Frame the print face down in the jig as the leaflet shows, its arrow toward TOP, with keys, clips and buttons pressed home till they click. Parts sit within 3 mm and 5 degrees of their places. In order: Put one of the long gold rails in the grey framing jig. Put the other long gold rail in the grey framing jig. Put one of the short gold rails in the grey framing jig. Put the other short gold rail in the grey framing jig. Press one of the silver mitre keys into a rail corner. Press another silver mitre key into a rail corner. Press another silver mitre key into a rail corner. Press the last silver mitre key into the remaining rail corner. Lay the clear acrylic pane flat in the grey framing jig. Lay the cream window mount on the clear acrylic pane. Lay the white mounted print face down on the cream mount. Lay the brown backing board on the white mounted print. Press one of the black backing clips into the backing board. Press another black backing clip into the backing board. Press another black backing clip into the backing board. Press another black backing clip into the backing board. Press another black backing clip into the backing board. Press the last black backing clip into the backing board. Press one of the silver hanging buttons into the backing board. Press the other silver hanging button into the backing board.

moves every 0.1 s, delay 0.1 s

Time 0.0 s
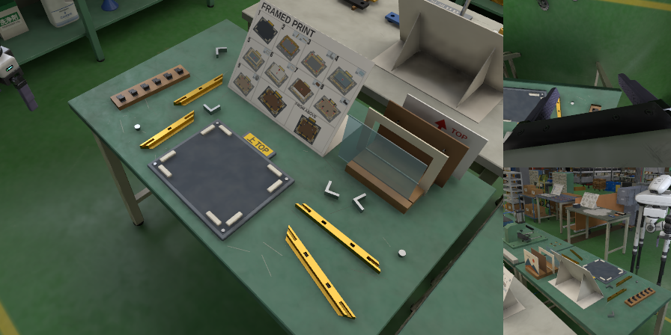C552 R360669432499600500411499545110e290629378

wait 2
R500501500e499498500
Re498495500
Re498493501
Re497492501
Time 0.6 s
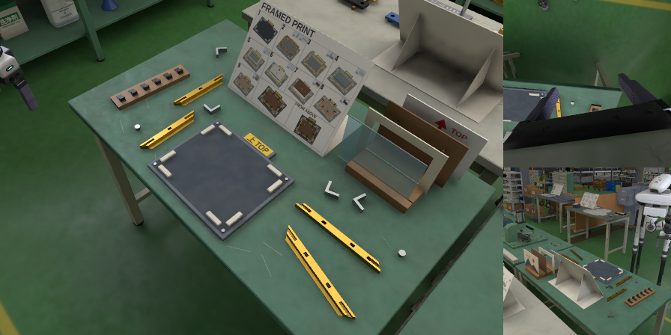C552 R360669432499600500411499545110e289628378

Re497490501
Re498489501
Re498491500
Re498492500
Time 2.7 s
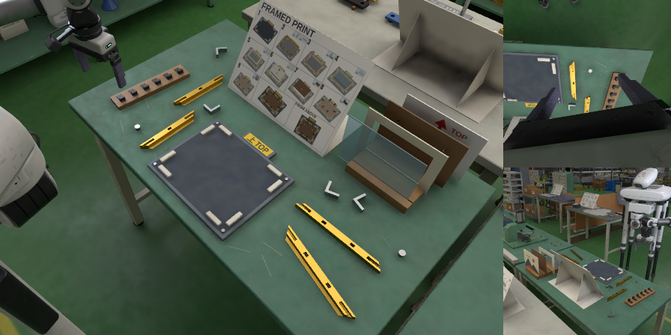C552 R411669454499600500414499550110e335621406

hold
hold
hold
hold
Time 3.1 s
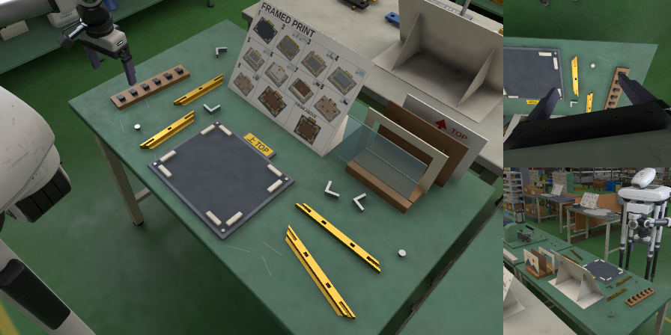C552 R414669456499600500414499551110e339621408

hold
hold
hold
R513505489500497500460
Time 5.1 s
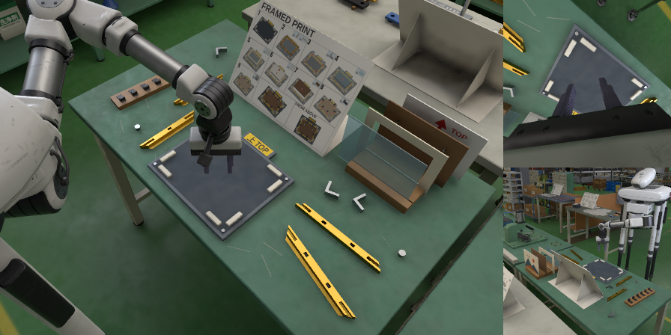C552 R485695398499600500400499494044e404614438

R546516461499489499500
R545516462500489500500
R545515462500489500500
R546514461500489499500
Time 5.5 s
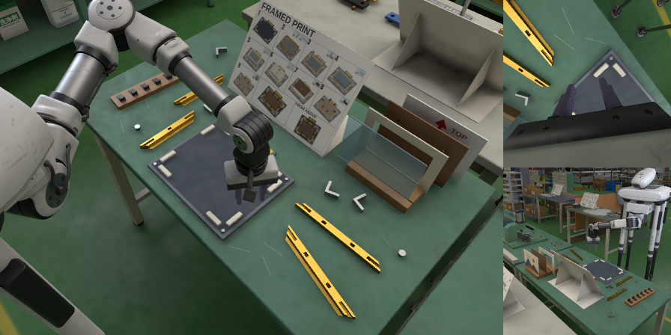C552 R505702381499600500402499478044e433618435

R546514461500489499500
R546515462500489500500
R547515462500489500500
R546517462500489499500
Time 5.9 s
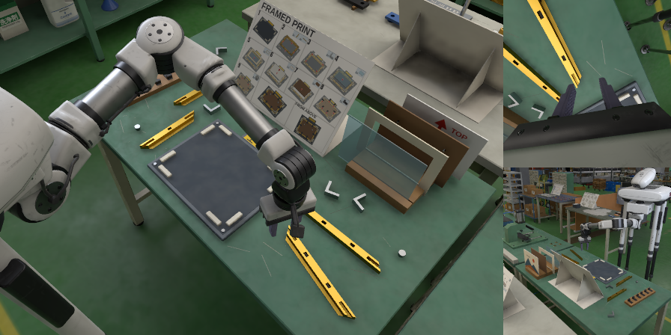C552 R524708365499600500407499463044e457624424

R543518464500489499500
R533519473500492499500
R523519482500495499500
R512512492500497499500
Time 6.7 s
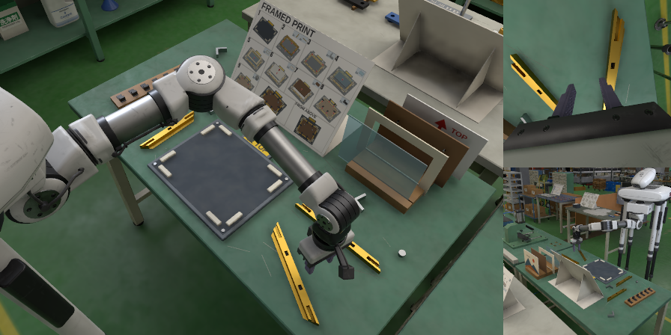C552 R542718350500600500414500449044e478634407

hold
R488500500500506500500
R475500500500512500500
R468497501500516500500
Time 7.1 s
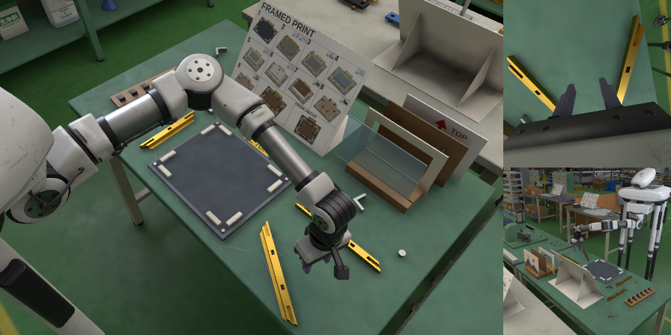C552 R539718350500600500411500454044e477633408

R468495501500516500500
R476500500500512500500
R486506500500507500500
R494506500500503501500
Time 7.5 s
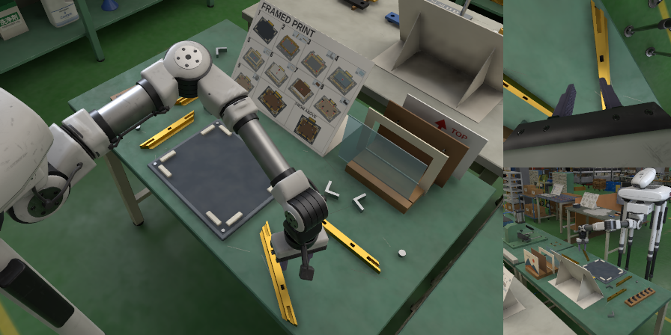C552 R528718350501600500404501472044e471631414

hold
hold
R490498501500501500500
R481496502500502500500
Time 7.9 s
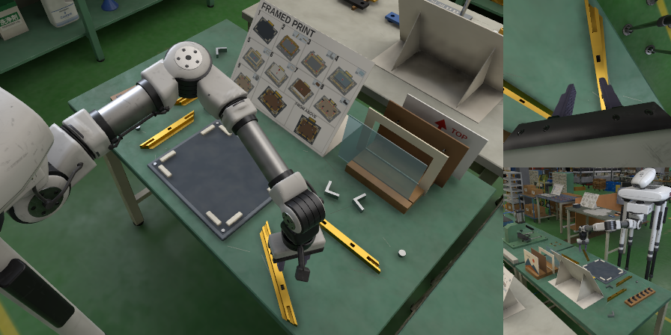C552 R527719350500600500404500474044e471631414

R481498502500502500500
R486501501500502500500
R493502501
R498501500
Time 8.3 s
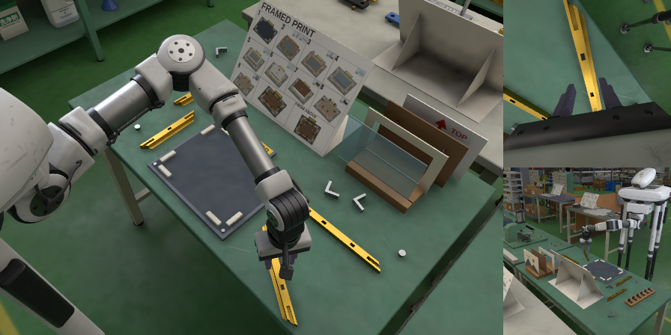C552 R520718351500600500403500476044e467630418

hold
hold
R500511500
R500522500
R500525500
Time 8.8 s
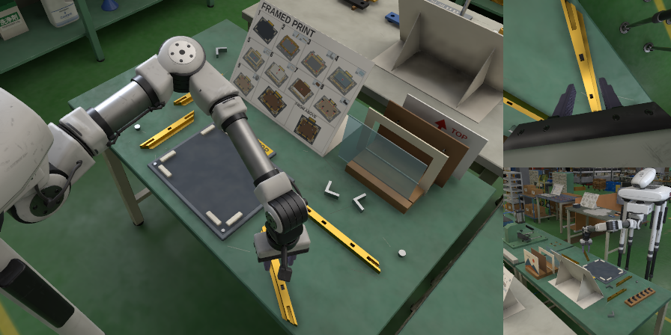C552 R519722351500600500403500477044e467630418

R500521500
R499513500
hold
hold
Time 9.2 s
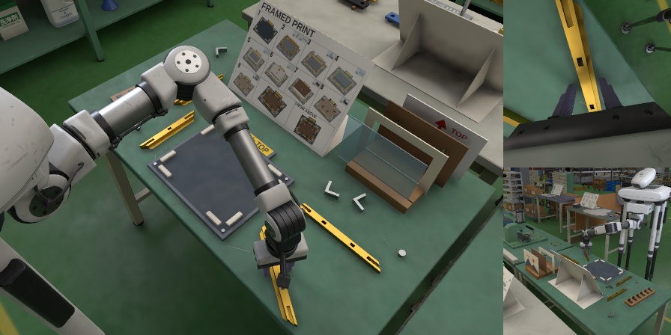C552 R519729351500600500403500477044e469635417

R500500500500500500460
R500500500500500500460
R500500500500500500460
R500500500500500500464
hold
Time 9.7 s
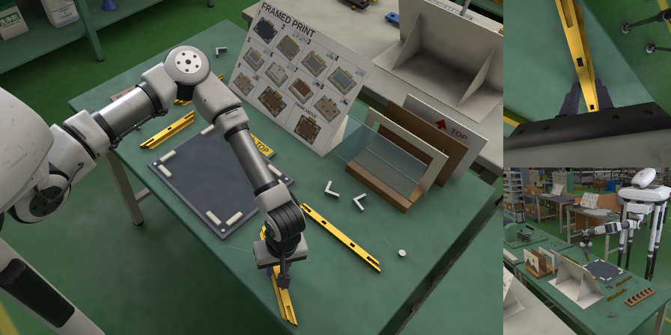C552 R519729351500600500403500477022e469635417

hold
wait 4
R499487505
R496475514500498500500
R491471532500494500500
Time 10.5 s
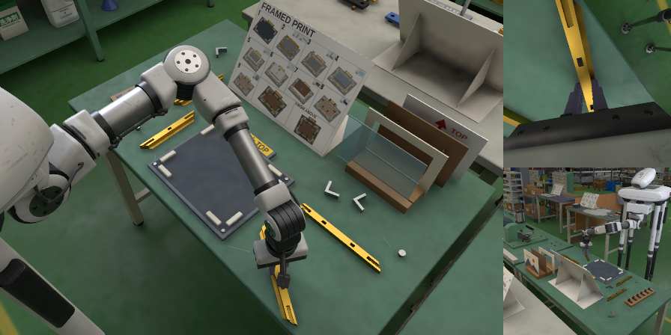C552 R519727352500600500403500477017e468634417

R487475548500491500500
R485479558500490500500
R483483561500489501500
R483486562500489500500
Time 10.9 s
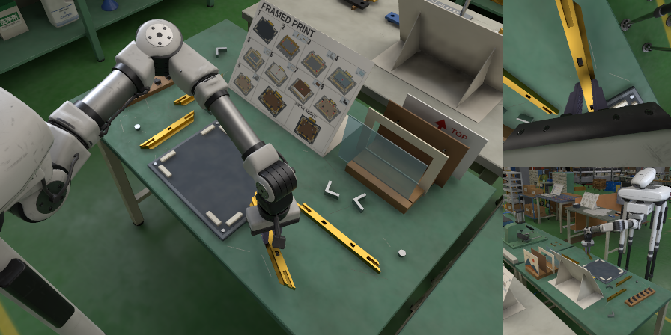C552 R514716370500600500406500466017e453626428

R483488562500489500500
R482489562500489500500
R482489562500488501500
R483490562500488500500
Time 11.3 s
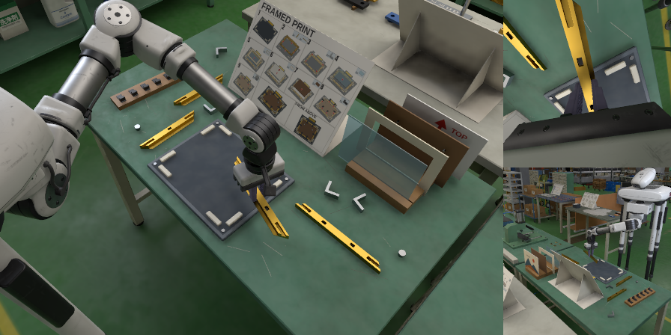C552 R506711396500600500413500451017e431622436

R483492562501489500500
R483496562501489500500
R483500559500489500500
R487509545500492500500
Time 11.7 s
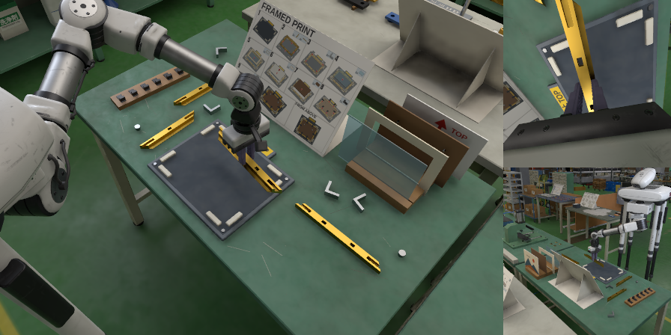C552 R498708422500600500422500437017e415620439

R492515529500495501500
R497512513
R499505504501499500500
hold
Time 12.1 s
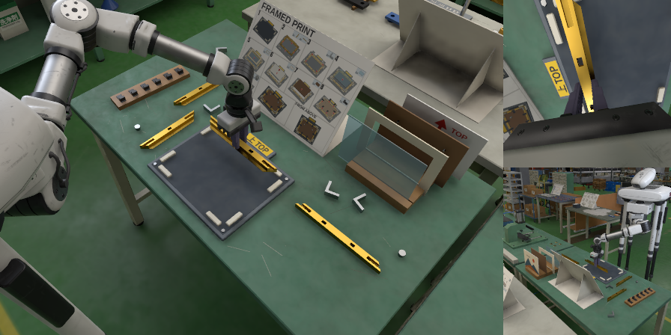C552 R494712436499600499428499430017e410623440

hold
hold
R504510504
R507521509
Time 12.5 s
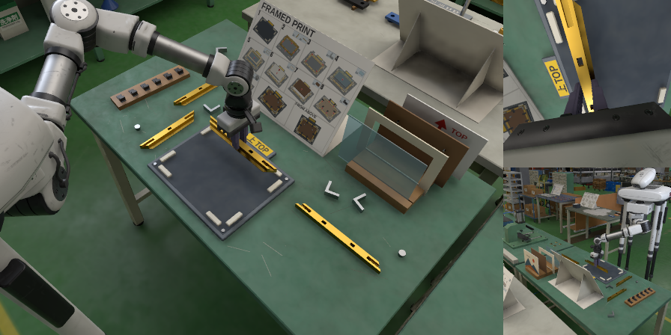C552 R494712436500600500428500430017e410623440

R508528510
R506527508
R503520504
R502512502
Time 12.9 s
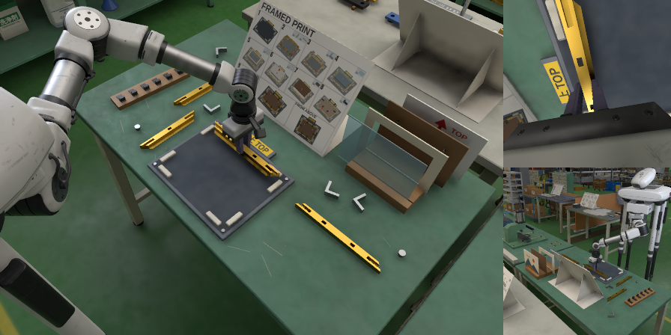C552 R497722440500600500428500430017e414630441

R502506502
hold
R501500501
hold
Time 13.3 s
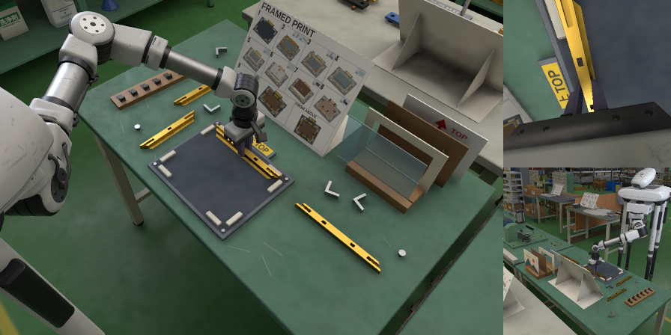C552 R498726441500600500428500430017e415632441

hold
R501501500500500500510
hold
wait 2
R500500500
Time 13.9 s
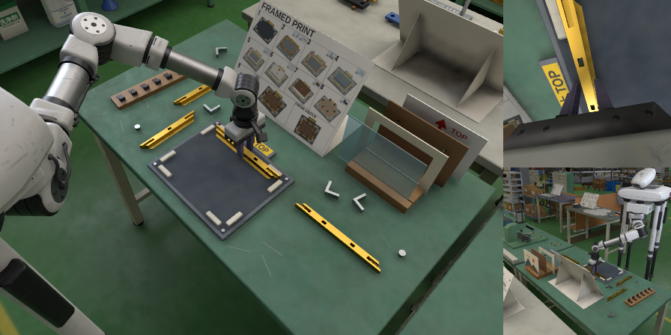C552 R498726441500600500428500430027e415633441

hold
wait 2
R502487498
R506474493500500500517
R519472479
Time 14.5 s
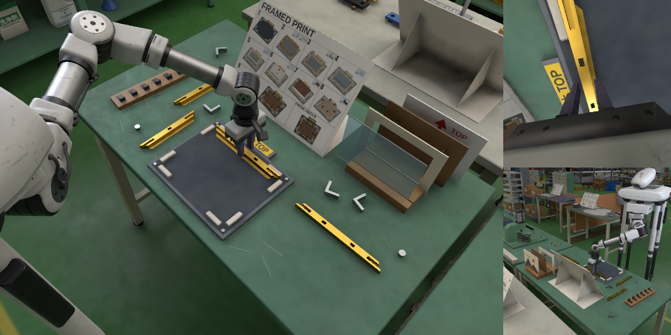C552 R498724440500600500428500430027e415632441

R532478465
R540486456
R543490453500499500500
R543494451
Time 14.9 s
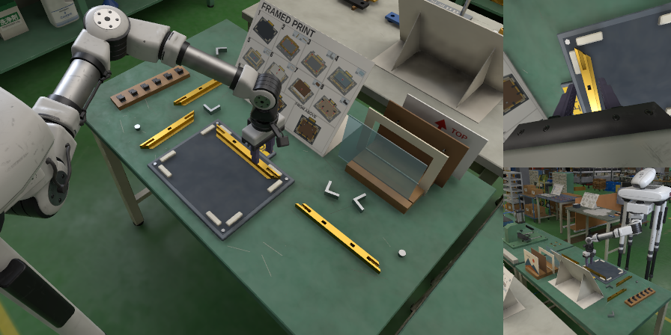C552 R510715428500600500428500430043e426627439

R544495451
R544496451
R544497451
R544499452500499500500
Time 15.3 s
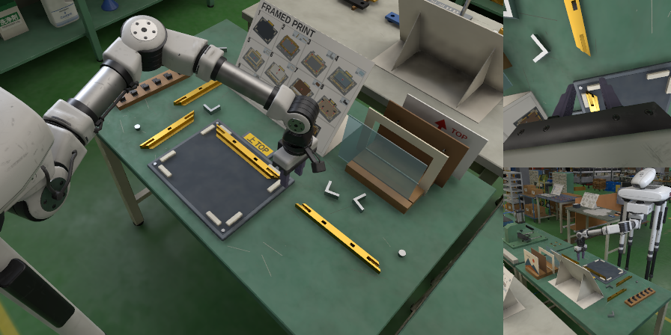C552 R531712404500600500429500430044e446628432

R544501452
R543504452
R540507454
R531514464
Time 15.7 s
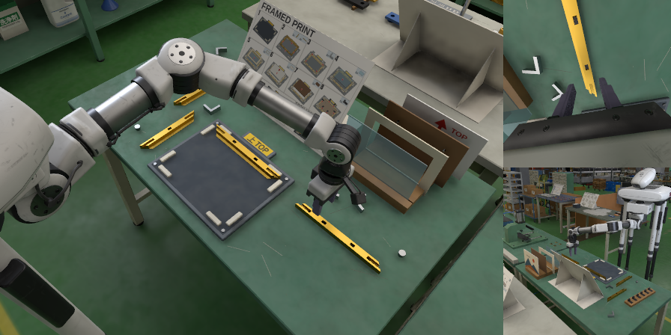C552 R550713384499600500430499429044e467632418

R520518477
R510514490
hold
hold
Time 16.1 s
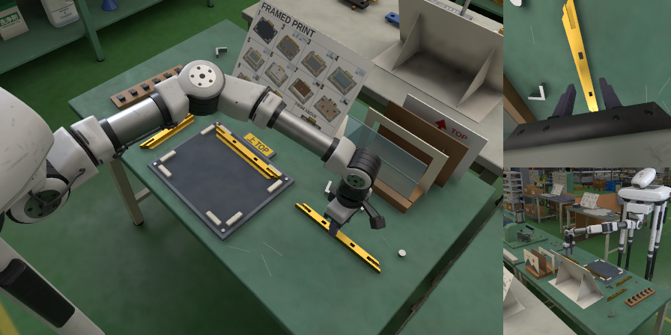C552 R558718376500600500430499429044e477638408

hold
R501511499
R501521499
R501525499
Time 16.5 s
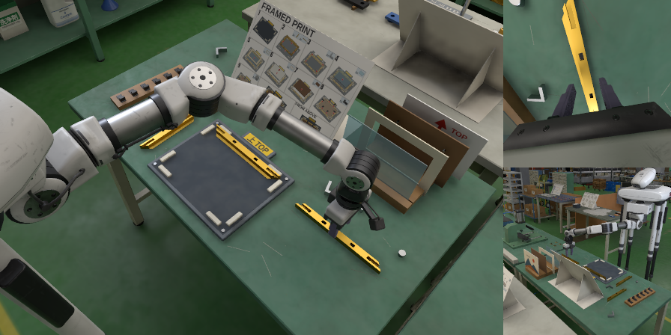C552 R558721375500600500430500429044e477638408

R500521500
R500513500
hold
hold
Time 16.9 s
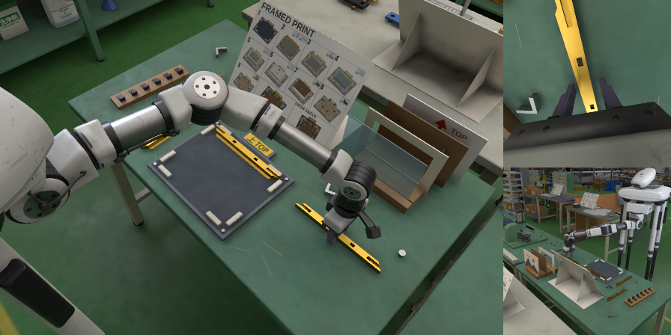C552 R558728375500600500430500429044e478643407

R500500500500500500460
R500500500500500500460
R500500500500500500460
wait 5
R500500500500500500460
R500500500500500500473
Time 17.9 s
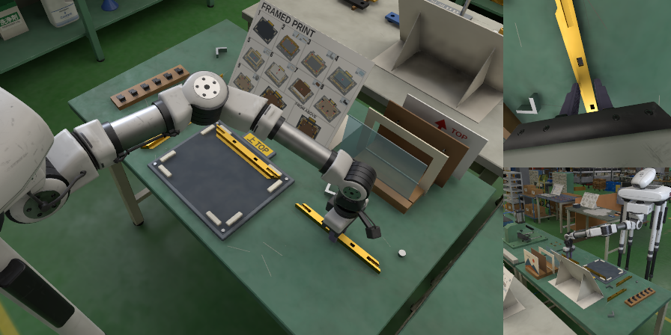C552 R558728375500600500430500429020e478643407

hold
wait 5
R495488502
R488477505
R472473512
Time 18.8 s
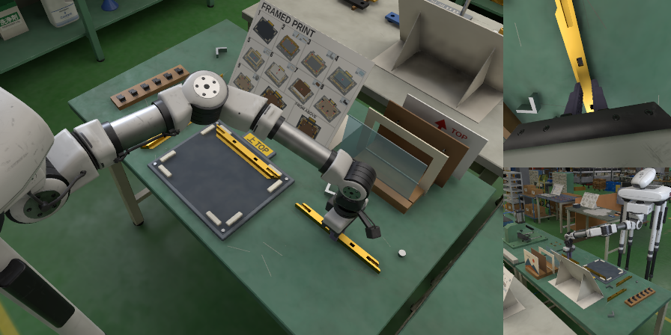C552 R557727375500600500430500429017e478642408

R456476517e467473533
R447481522e458471536
R443485523e454475534
R442488522
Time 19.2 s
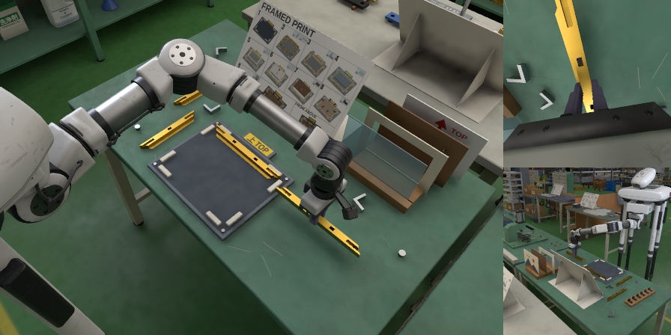C552 R541717382501600500430501429017e464631420

R443488522500501500500
R443489523
R442490523
R442492523
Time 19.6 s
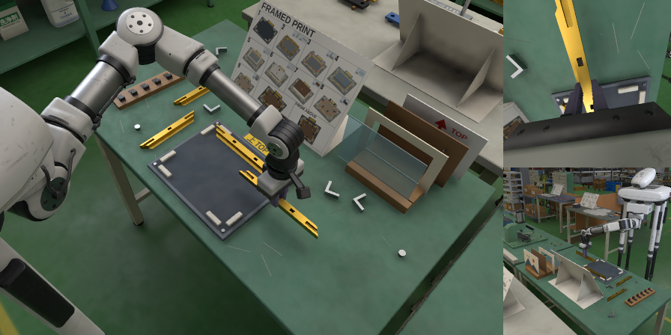C552 R517712391501600500429501430017e443622432

R442492523
R442493523
R442495523e433502508
R443498523500501501500e431508505
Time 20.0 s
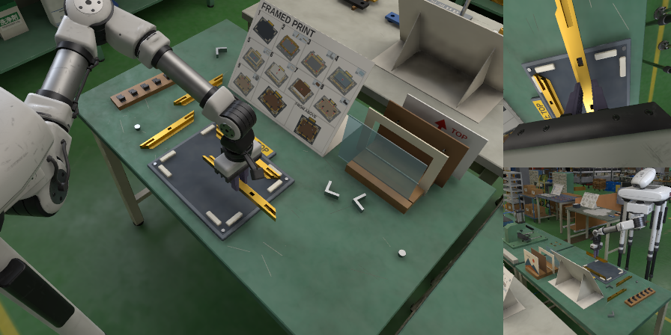C552 R492709401501600500429501430017e417616437

R446502522
R458509517
R473514511500500500500
R487511505
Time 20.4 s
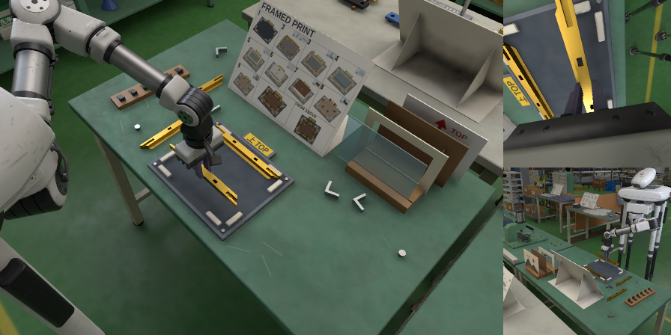C552 R470710409500600500428500430017e392618437

hold
hold
hold
R496510496
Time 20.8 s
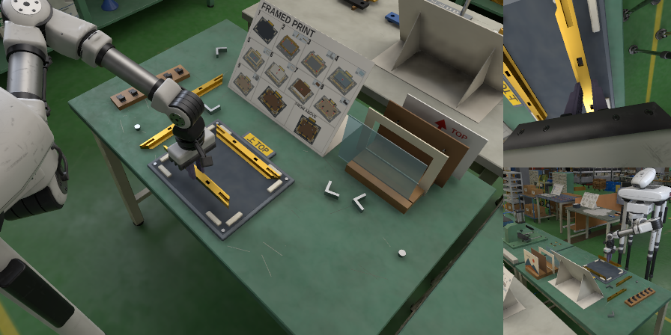C552 R467713410500600500428500430017e388619437

R492521493
R492526492
R494524494
R496518496
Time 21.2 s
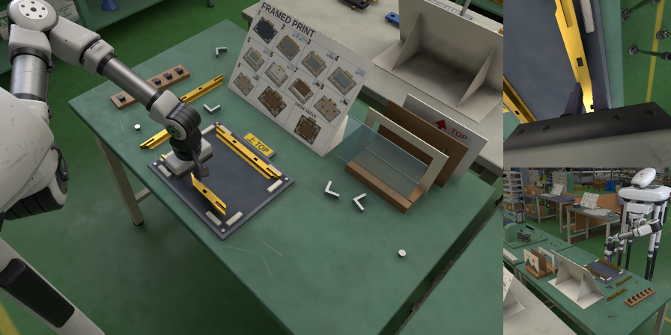C552 R464721408500600500428500430017e389622438

R498511497
R499506498
R498503498
hold
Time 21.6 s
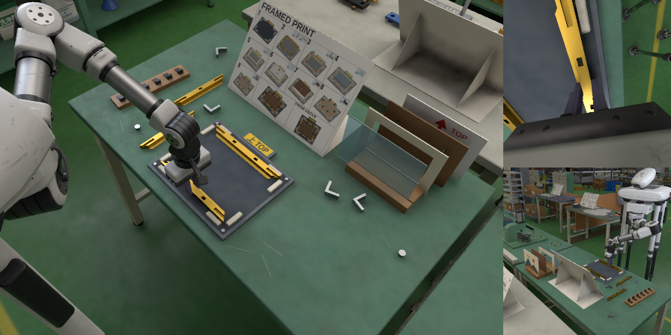C552 R463726407500600500428500430017e390626439

hold
R499500500499500500510
hold
hold
hold
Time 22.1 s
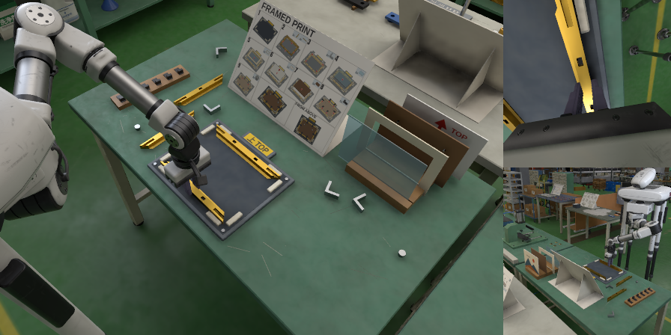C552 R463726407500600500428500430017e390626439

hold
hold
hold
hold
R500488501500499500500
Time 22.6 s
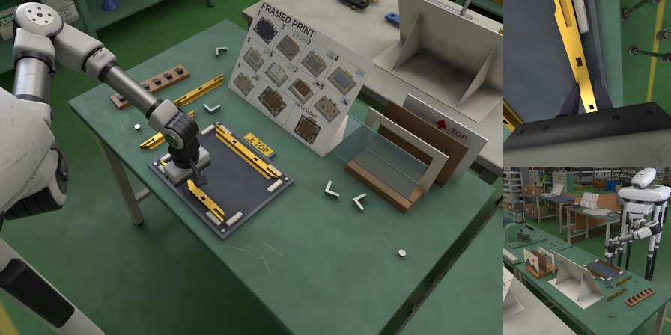C552 R463726407500600500428500430027e389626439

R499477505500496500517
R494474518500486500500
R489478531500476500500
R486484540500469500500
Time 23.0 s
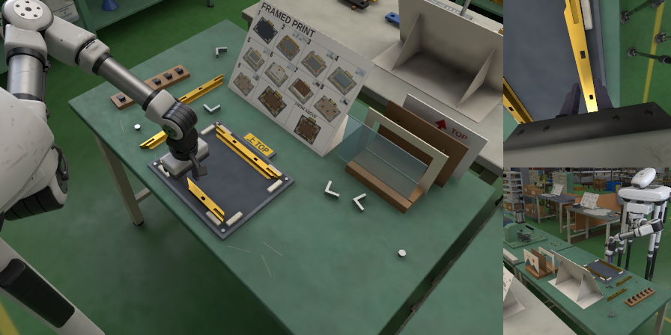C552 R462719410500600500435500424027e385621437

R484489544500466501500
R483493544500465501500
R483495543500465500500
R482497543500465500500
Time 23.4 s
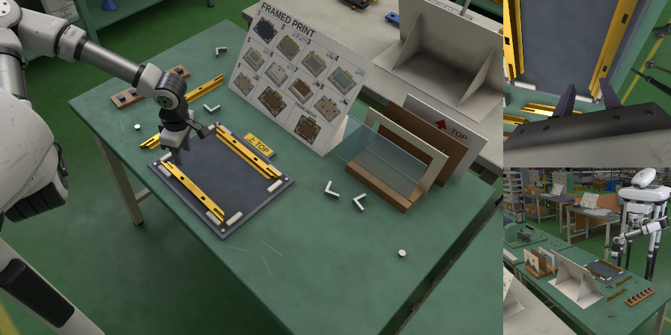C552 R455713427500600500477500403044e373617432

R482498543500465500500
R482499543500465500500
R483500543500466501500
R483504542500466501500
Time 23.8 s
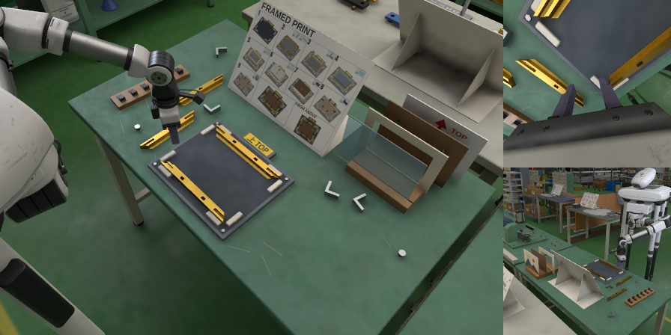C552 R448712443500600500522500403044e367617429

R484508539500468500500
R488514529501476500500
R492518519501485501500
R497513509500493500500
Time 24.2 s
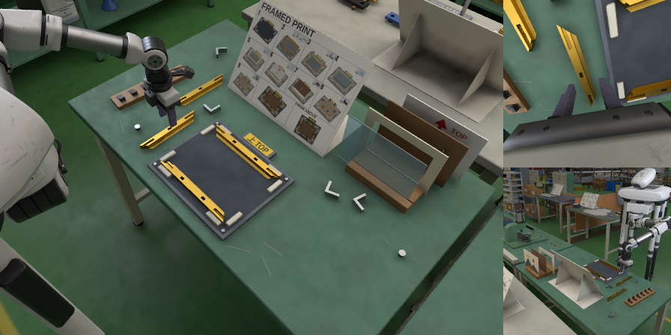C552 R441715461500600500567499426044e365619429

R499505503500498500500
hold
hold
hold
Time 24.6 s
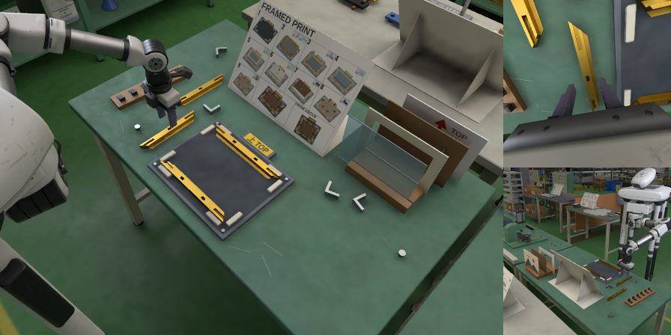C552 R440719464500600500572500431044e366621430

R500511499
R500522498
R500526499
R500521500
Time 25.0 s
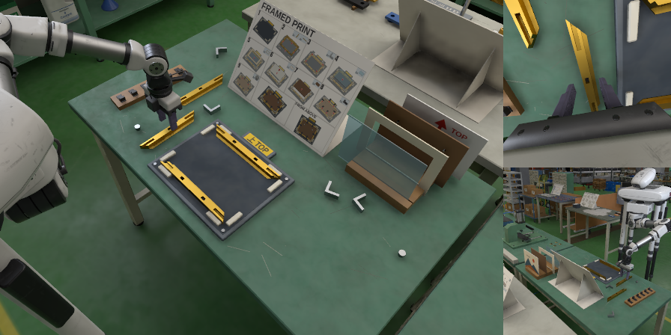C552 R440723463500600500572500430044e367624431

R500513499
hold
hold
R500499500500500500460
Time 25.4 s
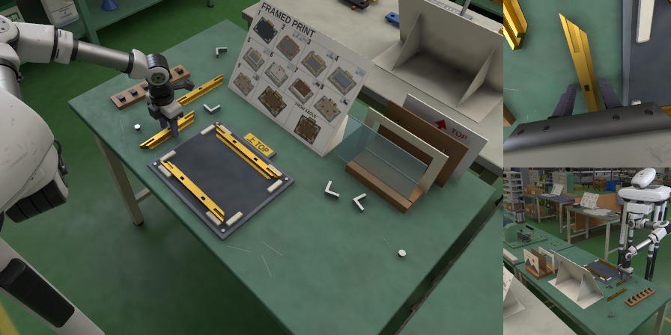C552 R440729463500600500572500430044e367627432

R500500500500500500460
R500500500500500500460
hold
R500500500500500500467
hold
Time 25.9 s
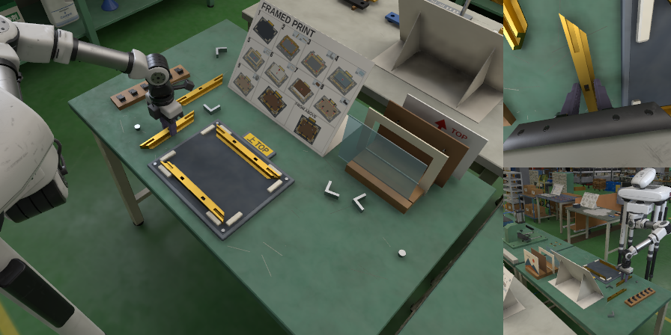C552 R440729463500600500572500430019e367627432

hold
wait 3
R501489499
R504478496
R514472487500501500500
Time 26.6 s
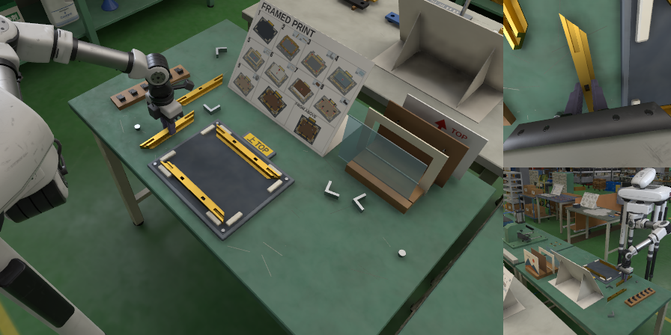C552 R440728463500600500572500430017e367626432

R524474478
R532475471500502500500
R535477467
R533480469500501500500
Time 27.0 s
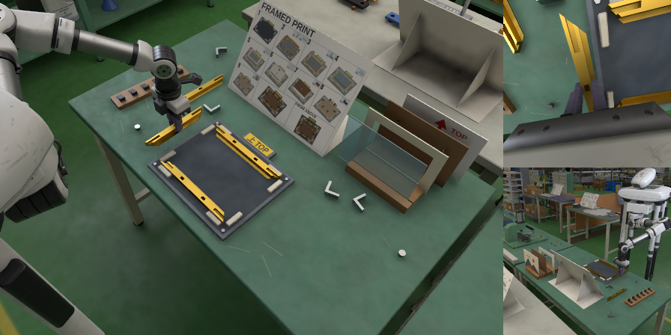C552 R447718457500600500571500430017e371619432

R528485474500501500500
R519498482
R511509489
R505510495
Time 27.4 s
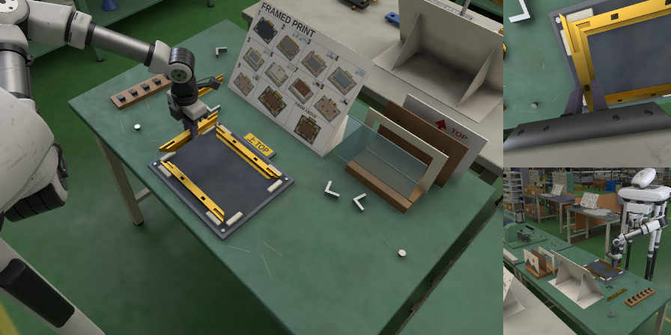C552 R461711444500600500570501428017e379615434

hold
hold
hold
R494509506
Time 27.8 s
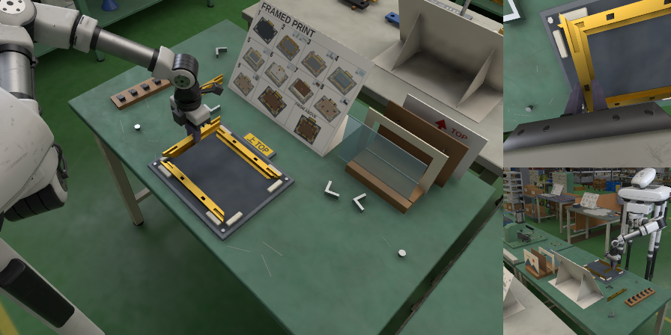C552 R462713443500600500570500428017e381617435

R489519511
R489523510
R493519506
R498512501
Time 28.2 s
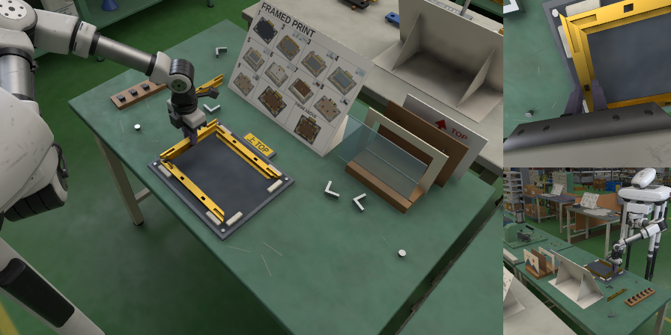C552 R458721446500600500570500428017e379620435

R501505499
hold
R501501499
R500505499
